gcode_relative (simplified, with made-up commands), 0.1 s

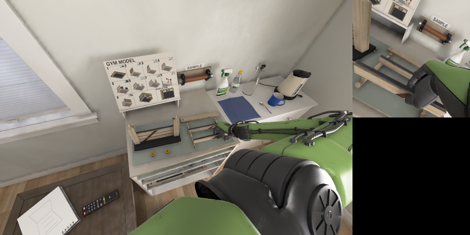R 317 -470 96, 4 12 -99, 94 -34 0, 8, tips 15 36 124, 23 59 125, 6 59 125, -10 43 56. Base. Head -33 52. Camera 114 -42 786, 52 -34 -79, -55 -84 0

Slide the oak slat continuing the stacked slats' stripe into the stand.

G91 G1 X8.4 Y0.8 Z6.0 A-0.5 B-0.8 C-2.0 S0.0
